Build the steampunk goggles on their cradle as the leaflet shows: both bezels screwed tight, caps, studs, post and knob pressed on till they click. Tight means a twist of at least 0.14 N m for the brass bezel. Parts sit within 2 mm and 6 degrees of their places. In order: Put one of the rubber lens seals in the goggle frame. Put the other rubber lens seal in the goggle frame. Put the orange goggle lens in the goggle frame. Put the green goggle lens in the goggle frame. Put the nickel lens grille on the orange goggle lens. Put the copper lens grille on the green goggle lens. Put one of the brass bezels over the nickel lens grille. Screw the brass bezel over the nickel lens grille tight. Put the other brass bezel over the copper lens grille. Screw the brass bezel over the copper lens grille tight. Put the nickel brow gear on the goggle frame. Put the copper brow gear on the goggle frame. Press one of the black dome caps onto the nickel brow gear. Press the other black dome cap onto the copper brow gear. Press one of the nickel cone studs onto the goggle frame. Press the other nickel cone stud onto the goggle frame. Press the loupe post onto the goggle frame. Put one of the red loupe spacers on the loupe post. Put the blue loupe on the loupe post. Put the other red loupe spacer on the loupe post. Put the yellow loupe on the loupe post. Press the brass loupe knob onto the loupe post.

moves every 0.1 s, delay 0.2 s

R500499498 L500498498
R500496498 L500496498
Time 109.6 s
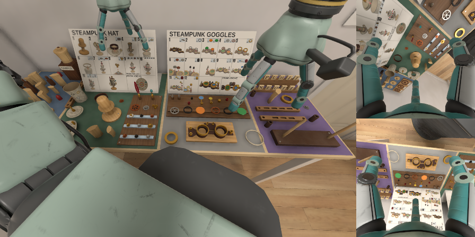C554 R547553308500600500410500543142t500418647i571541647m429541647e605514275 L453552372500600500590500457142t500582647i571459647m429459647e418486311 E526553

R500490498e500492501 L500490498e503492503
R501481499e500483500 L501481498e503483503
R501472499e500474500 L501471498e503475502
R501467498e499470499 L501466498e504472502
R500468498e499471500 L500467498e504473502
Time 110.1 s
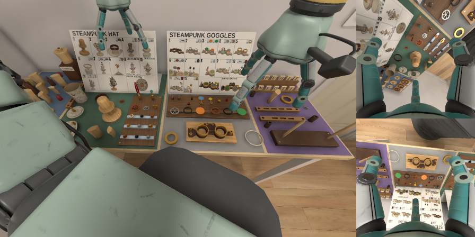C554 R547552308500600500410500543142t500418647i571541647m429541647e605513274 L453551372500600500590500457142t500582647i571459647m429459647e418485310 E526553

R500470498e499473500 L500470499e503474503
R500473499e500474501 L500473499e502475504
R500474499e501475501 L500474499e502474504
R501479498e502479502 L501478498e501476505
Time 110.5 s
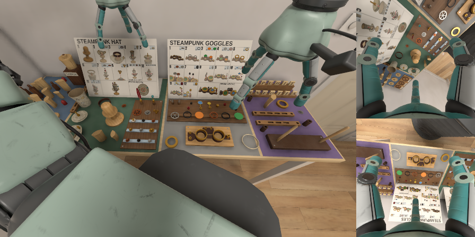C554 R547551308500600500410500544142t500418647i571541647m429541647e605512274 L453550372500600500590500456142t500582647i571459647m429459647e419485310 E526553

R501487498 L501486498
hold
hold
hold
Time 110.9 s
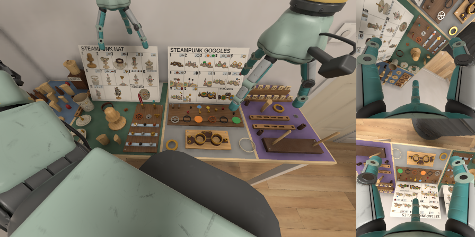C554 R547553308500600500410500543142t500418647i571541647m429541647e605514274 L453551372500600500590500457142t500582647i571459647m429459647e418485310 E526553

hold
hold
B500500501
R500498498 B501500508
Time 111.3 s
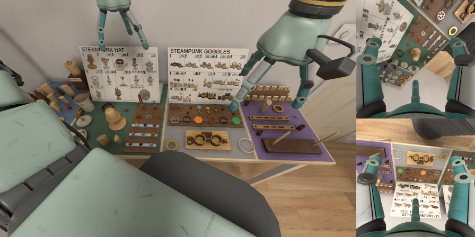C554 R547553308500600500410500543142t500418647i571541647m429541647e605514275 L453552372500600500590500457142t500582647i571459647m429459647e418486310 E526553

B503501522
B505501538
B507502552
B509503563
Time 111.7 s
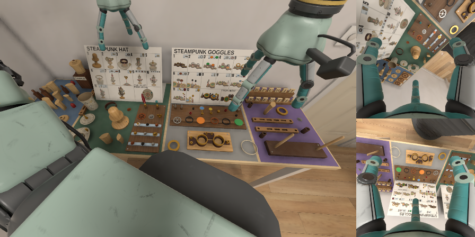C554 R547553308500600500410500544142t500418647i571541647m429541647e605514273 L453551372500600500590500457142t500582647i571459647m429459647e419486312 E526553

B510503570
B510503572
B509503571
B508503565
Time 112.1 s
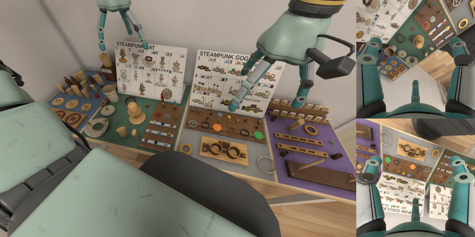C554 R547553308500600499410500543142t500418647i571541647m429541647e606514271 L453552372500600500590500457142t500582647i571459647m429459647e420486312 E526553

B507502556
B506501543
B504501529
hold
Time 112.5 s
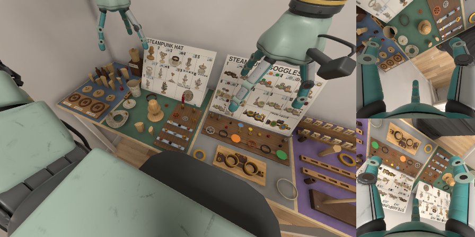C554 R547553308500600500410501543142t500418647i571541647m429541647e606514272 L453552372500600500590499457142t500582647i571459647m429459647e420486311 E526553

hold
hold
hold
hold
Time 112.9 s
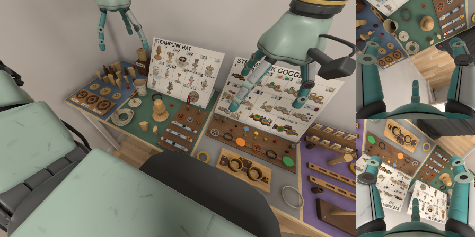C554 R547553308500600500410500544142t500418647i571541647m429541647e605514274 L453552372500600500590500457142t500582647i571459647m429459647e418485310 E526553

hold
hold
hold
hold
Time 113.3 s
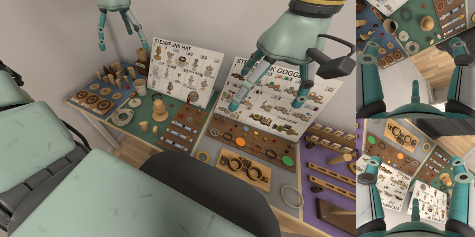C554 R547553308500600500410500543142t500418647i571541647m429541647e605514275 L453552372500600500590500457142t500582647i571459647m429459647e418486310 E526553

hold
hold
hold
hold
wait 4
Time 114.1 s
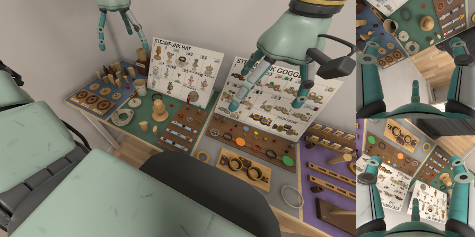C554 R547553308500600500410500543142t500418647i571541647m429541647e605514275 L453552372500600500590500457142t500582647i571459647m429459647e418486310 E526553

hold
R501502499t500504500i497498500m503498500
R502505500t500512500i490494500m510494500
R503509501i490494500m510494500
R504513502t500510499i491495499m509495499
R505517503500499500500t500507499i491495499m509495499
R505521503500497500500t500506500i490495500m510495500
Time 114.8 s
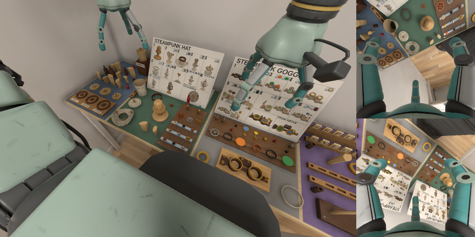C554 R547555308500600500410500543125t500429647i561535647m439535647e606515275 L453552372500600500590500457142t500582647i571459647m429459647e418486310 E526553

R506526504500495500500t500505500i489494500m511494500
R507529505500493500500t500506500i489494500m511494500
R508532506501493500500t500507500i490494500m510494500
R508533507501492500500t500508500i490494499m510494499
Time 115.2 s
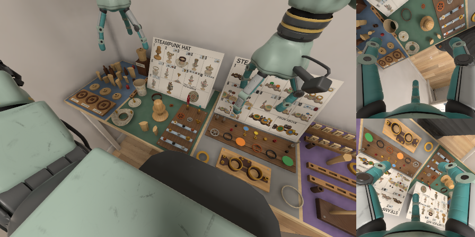C554 R549563310500600499408500539099t500438646i548528647m452528647e608521276 L453552372500600500590500457142t500582647i571459647m429459647e418486310 E526553

R508534507500492500500t500509500i490494495m510494495
R508533507500492500500t500509500i490494492m510494492
R508533506500492500500t500509500i489493487m511493487
R508533506501492500500t500511496i495497494m505497494
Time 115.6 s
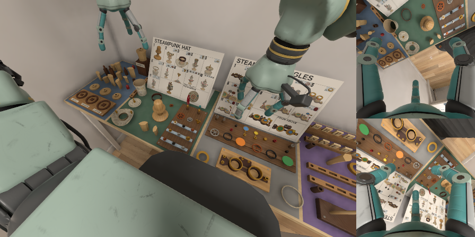C554 R551573313500600500405500532076t500447646i537521644m463521644e610527277 L453552372500600500590500457142t500582647i571459647m429459647e418486310 E526553

R509534506501492500500t500512492i496498494m504498494
R509534507500492500500t500512490
R509534507500492500500t500509492i499499499m501499499
R508534507500492500500t500508499i493496497m507496497
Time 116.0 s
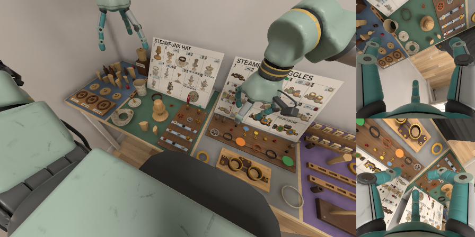C554 R554586316500600500402500522052t500463639i528516633m472516633e612535277 L453552372500600500590500457142t500582647i571459647m429459647e418486310 E526553

R508534507501492500500t500497503i500500499m500500499
R508533507501492500500t500499500
R508533507501492500500t500500495i503502501m497502501
R508533506500492500500
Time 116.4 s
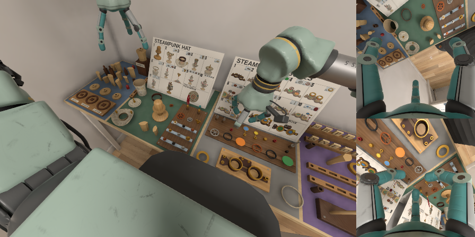C554 R556596318500600500401500514045t500466639i525515632m475515632e613541277 L453552372500600500590500457142t500582647i571459647m429459647e418486310 E526553

R508534506500492500500
R509534506500492500500
R509534507501492500500
R509534507501492500500
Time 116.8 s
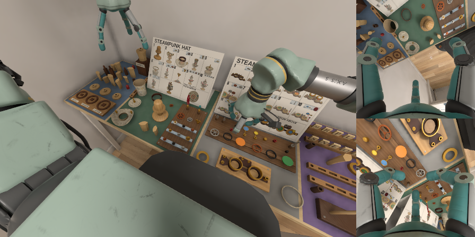C554 R559607321500600500400500505048t500468633i528516633m472516633e614547277 L453552372500600500590500457142t500582647i571459647m429459647e418486310 E526553

R509532508501492500500
R509531508500493500500
R509528508500493500500
R509525508500494500500
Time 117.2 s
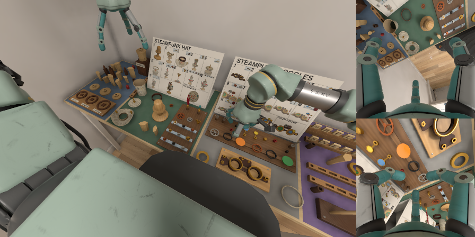C554 R561619324500600500400500496048t500468633i528516633m472516633e614554277 L453552372500600500590500457142t500582647i571459647m429459647e418486310 E526553

R508521507501495500500
R506518505
R504514502
R502510500
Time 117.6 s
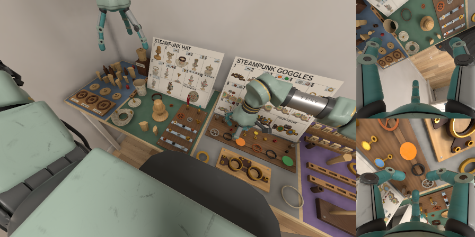C554 R564627327500600500401500490048t500468633i528516633m472516633e614559277 L453552372500600500590500457142t500582647i571459647m429459647e418486310 E526553

R501506499
hold
hold
hold
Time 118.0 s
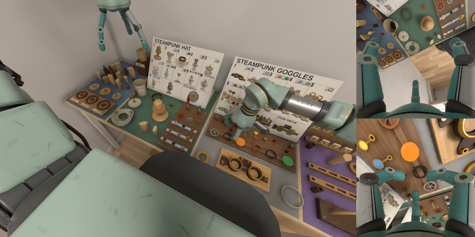C554 R565631327500600500401500489048t500468633i528516633m472516633e613562277 L453552372500600500590500457142t500582647i571459647m429459647e418486310 E526553

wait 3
R500497498
hold
hold
R501498498
hold
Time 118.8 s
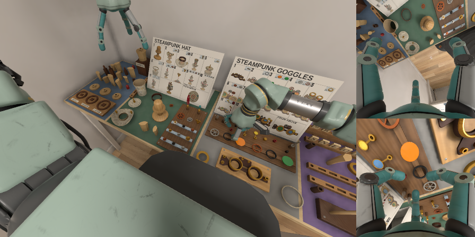C554 R565631327500600500401500489048t500468633i528516633m472516633e614562277 L453552372500600500590500457142t500582647i571459647m429459647e418486310 E526553

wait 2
R495505498
R491512497
R488523496
R490530497
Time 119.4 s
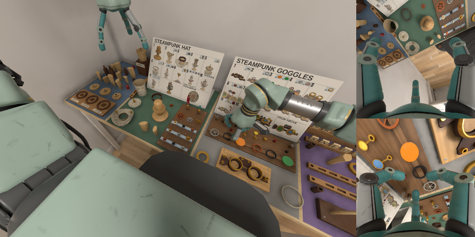C554 R564631327500600500401500489048t500468633i528516633m472516633e614562277 L453552372500600500590500457142t500582647i571459647m429459647e418486310 E526553

R494530497
R497525498
R499515499
hold
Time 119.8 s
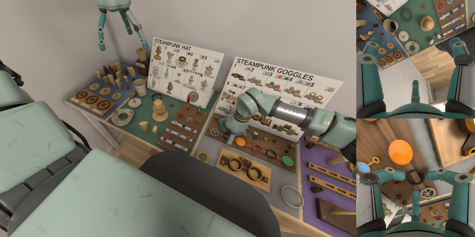C554 R561641326500600500401500489048t500468633i528516633m472516633e611568278 L453552372500600500590500457142t500582647i571459647m429459647e418486310 E526553

R500502499500500500500
hold
hold
hold
hold
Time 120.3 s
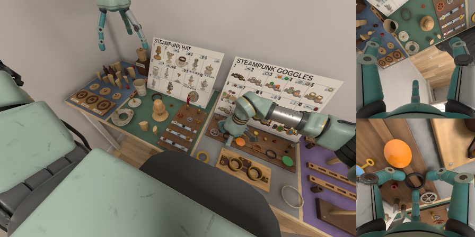C554 R561644327500600500401500489048t500468633i528516633m473516632e610570278 L453552372500600500590500457142t500582647i571459647m429459647e418486310 E526553

Rt500504500i496498500m504498500
hold
Ri496497500m504498500
Ri496497500m504498500
Ri496497500m499500500
Rt500503499i499500499m501499500
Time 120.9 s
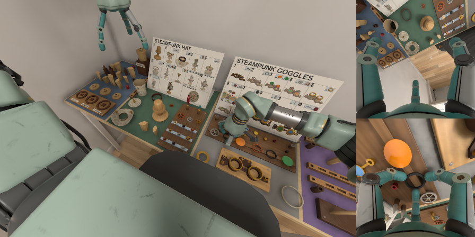C554 R561644327500600500401500489041t500471633i524514633m476514632e610570278 L453552372500600500590500457142t500582647i571459647m429459647e418486310 E526553

R500495498t500505498i496499498m503498499
R500489498t500507497i494497496m507496497
R501478496t500508496i493496496m508496496
R502465494t500505498i495496497m506496497
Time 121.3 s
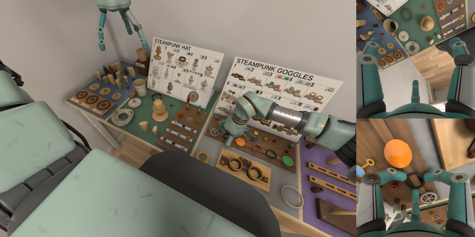C554 R561643326500600500401500489038t500472633i522513632m476514632e610570278 L453552372500600500590500457142t500582647i571459647m429459647e418486310 E526553

R507461483t500504498i496497498m505497497
R513467466
R519478449
R523488439
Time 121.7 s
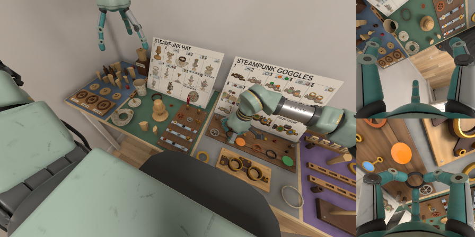C554 R563632322500600500401500489037t500473633i522513632m477514632e615563275 L453552372500600500590500457142t500582647i571459647m429459647e418486310 E526553

R524495435i496496497m506497497
R524498433t500505498i495496497m507496497
R523500435t500504498m506497497
R522501439i496497498m505497497
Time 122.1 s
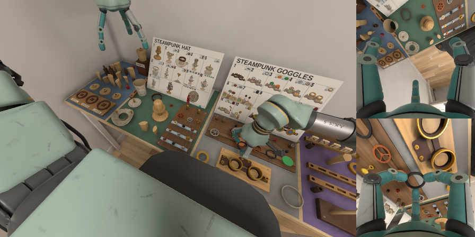C554 R569629305500600501401500489037t500473633i522513632m477514632e624562265 L453551372500600500590500457142t500582647i571459647m429459647e418486310 E526553

R518503450
R513507463
R508508478
R504506489
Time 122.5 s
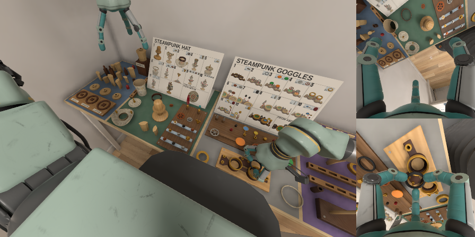C554 R576630287500600501401500489037t500473633i522513632m477514632e634562249 L453551372500600500590500457142t500582647i571459647m429459647e418486311 E526553

R501503495499500500500
hold
hold
hold
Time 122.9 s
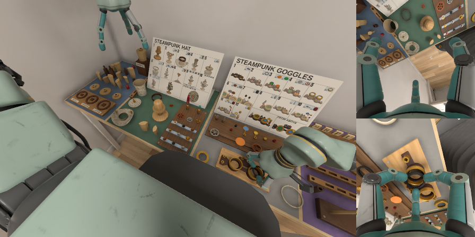C554 R578632283500600500401500489037t500473633i522513632m477514632e636563244 L453552372500600500590500457142t500582647i571459647m429459647e418486311 E526553

R500503500
R499507501
R499510501
R499510500
R500507499501500500500
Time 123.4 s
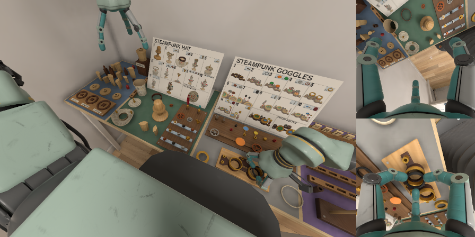C554 R578633283500600500401500489037t500473633i522513632m477514632e635564245 L453551372500600500590500457142t500582647i571459647m429459647e418486311 E526553

hold
hold
hold
Rt500503499i497498499m504498498
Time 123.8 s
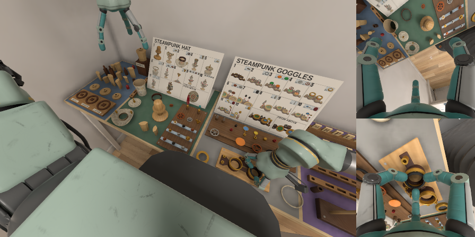C554 R577636283500600500401500489037t500473633i522513632m477514632e635566245 L453552372500600500590500457142t500582647i571459647m429459647e418486311 E526553

Rt500501499i499499499m501499499
Rt500499500i501500500m499500500
Rt500497500i502501500m498501500
Rt500496500i503502500m497502500
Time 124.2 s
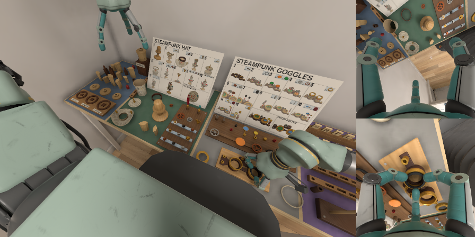C554 R577636283500600500401500489037t500473633i522513632m477514632e635566245 L453552372500600500590500457142t500582647i571459647m429459647e418486311 E526553

Rt500496500i504503500m497502500
Ri504502500
hold
R500498499m499500500
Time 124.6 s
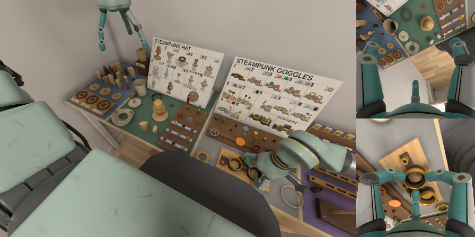C554 R577636283500600500401500489045t500469633i525515632m474515632e635566245 L453552372500600500590500457142t500582647i571459647m429459647e418486311 E526553

R502491501
R506484504
R519482513500501500500
R533486523500502500500
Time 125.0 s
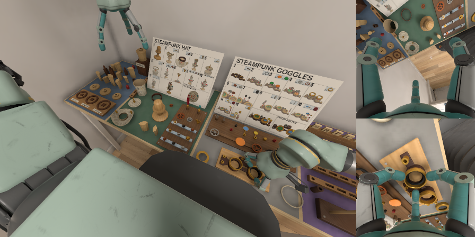C554 R578635283500600500401500489047t500468633i527516633m473516632e635566244 L453552372500600500590500457142t500582647i571459647m429459647e418486311 E526553

R547491533500503500500
R555496538500504500500
R556499539500504500500
R552502536500504500500
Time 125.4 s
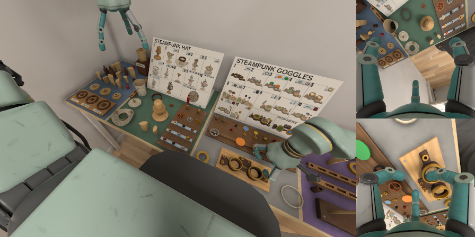C554 R588631291500600500400500491047t500468633i528516633m473515632e637562242 L453552372500600500590500457142t500582647i571459647m429459647e418486311 E526553

R539507527501503500500
R526511518
R513510508
R506505503
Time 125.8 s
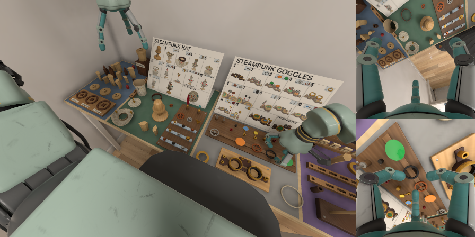C554 R604633303499600500400499495047t500468633i528516633m473515632e637560242 L453552372500600500590500457142t500582647i571459647m429459647e418486311 E526553

hold
hold
hold
R497508500
R495516500e496507508
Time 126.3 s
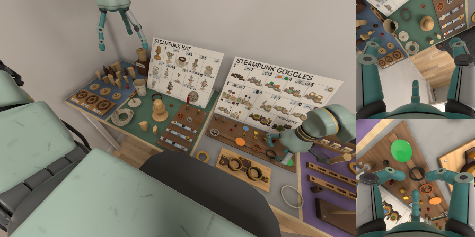C554 R606635305500600500400500495047t500468633i528516633m473515632e637562242 L453551372500600500590500457142t500582647i571459647m429459647e418486311 E526553

R494523500
R496523499
R498516499
hold
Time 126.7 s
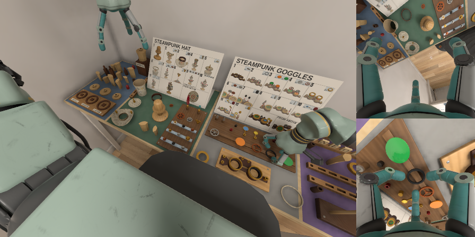C554 R605640305500600500400500495047t500468633i528516633m473515632e636563243 L453552372500600500590500457142t500582647i571459647m429459647e418486311 E526553

R500502499
hold
hold
hold
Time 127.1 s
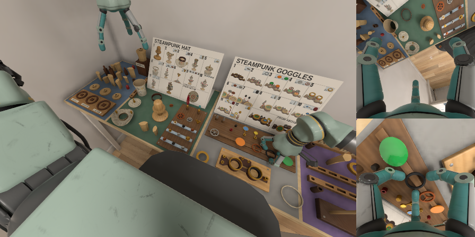C554 R605644305500600500400500495047t500468633i528516633m473515632e635566244 L453552372500600500590500457142t500582647i571459647m429459647e418486311 E526553

Rt500504500i496498500m504498500
hold
Ri496498500
Rt500505499i496497500m504498500
Rt500507499i500499500m500500501
hold
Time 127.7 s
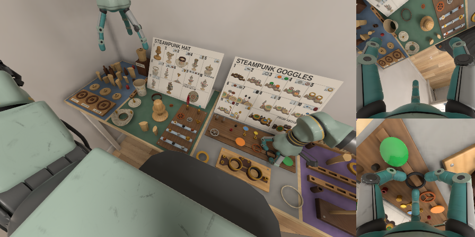C554 R605644305500600500400500495041t500471633i524514633m476514632e635566243 L453552372500600500590500457142t500582647i571459647m429459647e418486311 E526553

Rt500502499i497499499m502499499
Rt500502498i493497497m506496497
R500496499
R500490499
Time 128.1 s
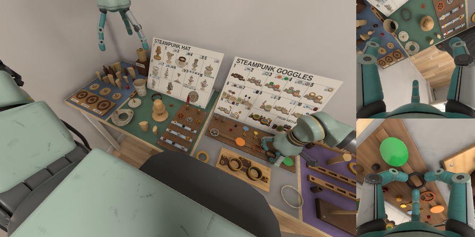C554 R605644305500600500400500495039t500474633i524514633m476515633e636566244 L453552372500600500590500457142t500582647i571459647m429459647e418486311 E526553

R498479499 L500499499
R495466498m506498497
R483462494
R465466490
